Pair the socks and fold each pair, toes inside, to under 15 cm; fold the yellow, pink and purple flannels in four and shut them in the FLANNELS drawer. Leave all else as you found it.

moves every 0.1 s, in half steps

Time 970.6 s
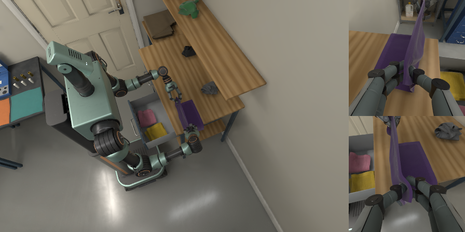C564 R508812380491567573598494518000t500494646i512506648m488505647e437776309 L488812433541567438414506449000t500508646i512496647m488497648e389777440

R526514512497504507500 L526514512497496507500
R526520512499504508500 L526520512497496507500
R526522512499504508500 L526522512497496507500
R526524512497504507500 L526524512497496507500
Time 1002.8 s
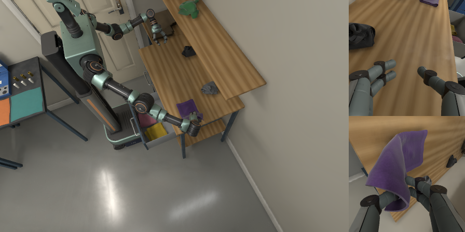C564 R515809399507572569474434571000t500488646i512504646m488507647e441744390 L455810575534568435418488444038t500528645i512472646m488473647e365777576

hold
hold
R496496501
hold
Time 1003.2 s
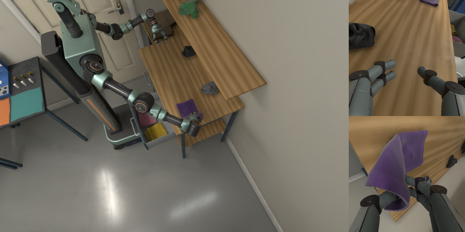C564 R515809399507572569474434571000t500488646i512504646m488507647e442743390 L455810575534568435418488444038t500528645i512472646m488473647e365777576

hold
hold
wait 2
R498496499492502497500
R495496507489502496500
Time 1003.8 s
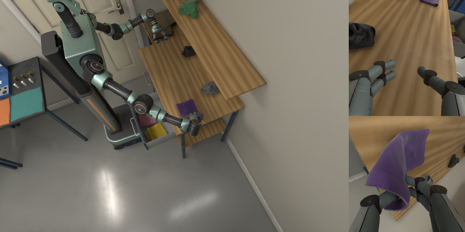C564 R516809399508574567474437573000t500488646i512504646m488507647e440746389 L455810575534568435418488444038t500528645i512472646m488473647e365777576

R486496516489498496500
R487494519489498494500
R489494519488500493500
R488494526479500492500
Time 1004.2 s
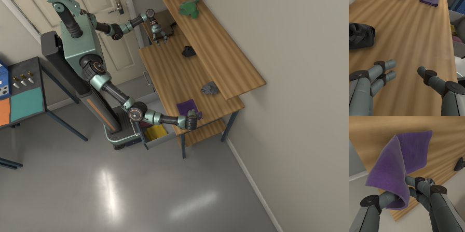C564 R514808402511580560471445579000t500488646i512504646m488507647e430756384 L455810575534568435418488444038t500528645i512472646m488473647e365777576

R486492531472500490500
R486492533471500487500
R485492535471500487500
R485498535472500490500m500481491
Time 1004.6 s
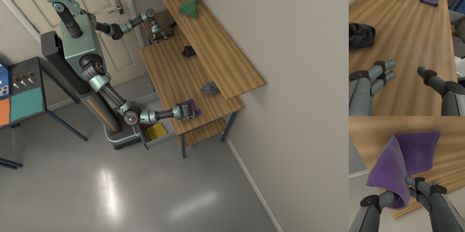C564 R511808409518589541468466588000t500488646i512504646m488506647e422762380 L455810575534568435418488444038t500528645i512472646m488473647e365777576

R485504535472500490500
R486508533470500489500
R486510533470500489500
R486510533470500489500
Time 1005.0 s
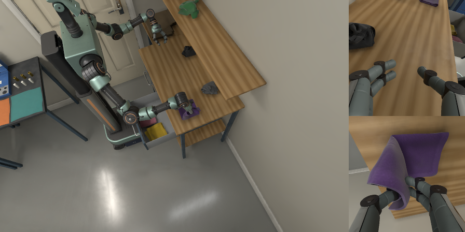C564 R509810416525595521466489593000t500488646i512504646m488506647e418769384 L455810575534568435418488444038t500528645i512472646m488473647e365777576

R486508533470500489500
R487510529472500490500
R488514526472500490500
R489518524472498490500
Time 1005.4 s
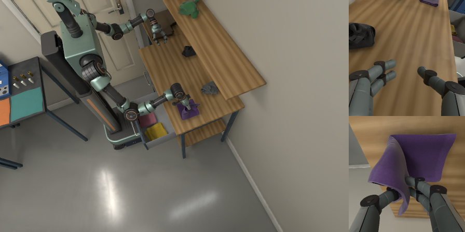C564 R507813421533595501466511593000t500488646i512504646m488506647e415777394 L455810575534568435418488444038t500528645i512472646m488473647e365777576

R489516524474500490500
R489516524474500490500i500484492
R488516526472500490500
R490518522472500490500
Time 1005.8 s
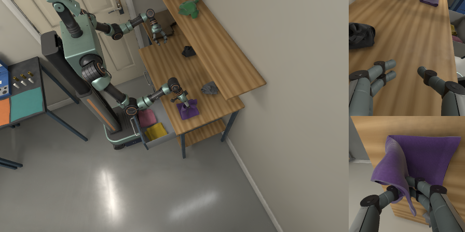C564 R505817426539590483467531589000t500488646i512504646m488506647e411784408 L455810575534568435418488444038t500528645i512472646m488473647e365777576

R491518520470500489500
R491520518470500489500
R491520518468500488500
R492518516470500489500
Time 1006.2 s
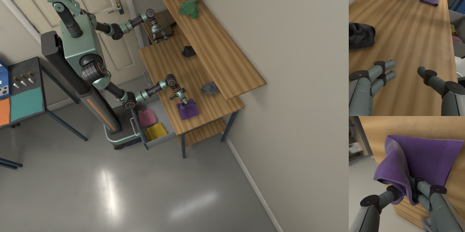C564 R504821430546581464470552580000t500488646i512504646m488506647e404789422 L455810575534568435418488444038t500528645i512472646m488473647e365777576

R492518516470500489500
R493518514469500486500
R493516514467500486500
R493512514468500488500
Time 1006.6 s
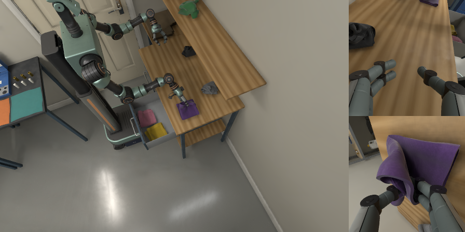C564 R503825433552567447476571566000t500488646i512504646m488505647e398791434 L455810575534568435418488444038t500528645i512472646m488473647e365777576

R493512514470500489500
R495506507481500493500
hold
R499498497
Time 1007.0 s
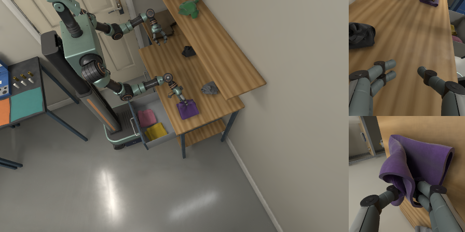C564 R502826434555559440478579558000t500488646i512504646m488505647e396790440 L455810576534568435418488444038t500528645i512472646m488473647e365777576

hold
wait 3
R498498499
R494500504504500499500
R492502510510500502500
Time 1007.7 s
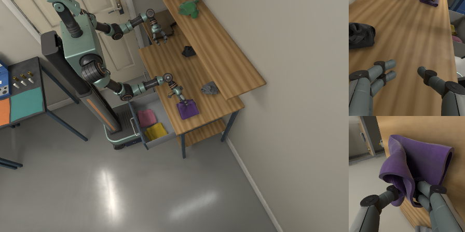C564 R502826435555559441479578559000t500488646i512504646m488505647e396790440 L455810576534568435418488444038t500528645i512472646m488473647e365777576

R491504512511500504500
R492502510509500503500
R493500506506500502500
hold
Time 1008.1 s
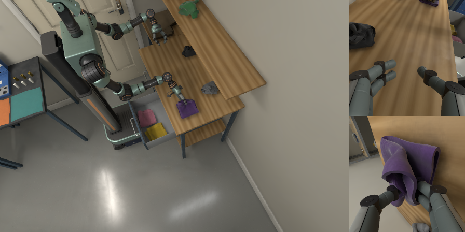C564 R501827437553564445477574564000t500488646i512504646m488505647e395790440 L455810576534568435418488444038t500528645i512472646m488473647e365777576

hold
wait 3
R501498498
R499496496t500518491i500490495m500489494
R500494494t500504497i500503499m500502498
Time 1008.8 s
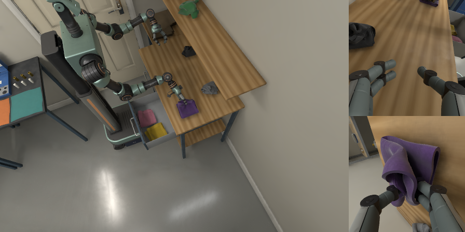C564 R501827437553564445477574564000t500488646i512504646m488506647e395790440 L455810576534568435418488444038t500528645i512472646m488473647e365777576

R500494494t500494499i500513500m500511500
R499494496t500492500i500514501m500512500
R499494496t500491501i500513501m500512501
R499496496t500495500i500506500m500506500
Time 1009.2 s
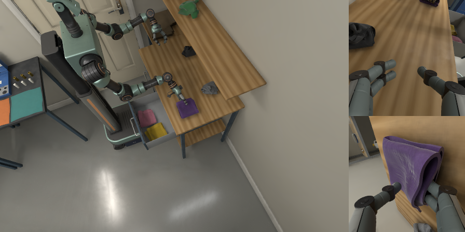C564 R501826436553564445477574564022t500480646i512519647m488519647e395791439 L455810576534568435418488444038t500528645i512472646m488473647e365777576

R499496496t500499500i500501500m500501500
R499496496
hold
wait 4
R500498500
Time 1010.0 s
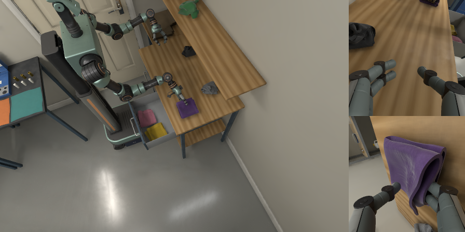C564 R501826436553564445477574564022t500480645i512519647m488519646e395791439 L455810576534568435418488444038t500528645i512472646m488473647e365777576

hold
hold
hold
R495498509506500502500
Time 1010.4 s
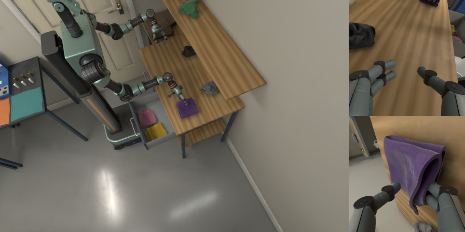C564 R501826436553565445477573564022t500480645i512519647m488519646e396790439 L455810576534568435418488444038t500528645i512472646m488473647e365777576

R491498518511500504500
R490498522515500506500
R490498522515500506500
R490498522513500505500
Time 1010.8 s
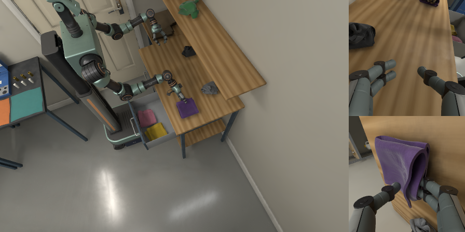C564 R499826441550572452474566571021t500480645i512519647m488519646e396790440 L455810576534568435418488444038t500528645i512472646m488473647e365777576

R491496520513500505500
R491496518513500505500
R492496516513500505500
R491498518515500506500
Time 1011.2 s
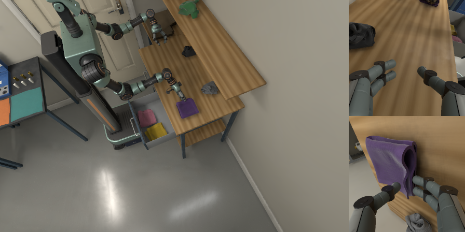C564 R498826445548578459472558577021t500480645i512519647m488519646e396790441 L455810576534568435418488444038t500528645i512472646m488473647e365777576

R492498516513500505500
R495496509
R497496503504500501500
R498498499
